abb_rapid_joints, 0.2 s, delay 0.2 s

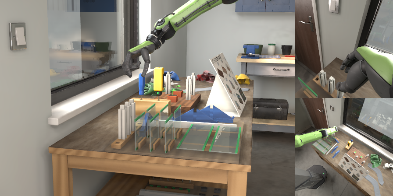R joints -44 80 45 23 140, 297 -768 247, 40 19 -90, 50 -86 4, 34, tips 15 22 124, 24 71 125, 6 71 125, -10 40 66. Torso joints 881. Base. Camera 1600 9 451, -86 -48 -19, -49 87 0
MoveAbsJ [-44.1,80.3,45.0,23.3,139.5], vmax, fine, tool0;
g_MoveTo 33.6;
Set_thumb [14.9,22.3,124.4];
Set_index [23.7,70.8,125.3];
Set_middle [6.2,71.0,125.0];
Set_ring [-9.8,40.3,66.2];
Set_torso [881.3];
Set_base [0.0,0.0,0.0];

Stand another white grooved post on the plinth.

MoveAbsJ [-42.4,79.3,46.1,15.8,154.3], vmax, fine, tool0;
g_MoveTo 33.3;
Set_thumb [14.5,22.5,124.4];
Set_index [23.7,70.2,125.3];
Set_middle [6.1,71.1,124.9];
Set_ring [-9.8,40.2,66.1];
Set_base [0.2,0.0,0.0];
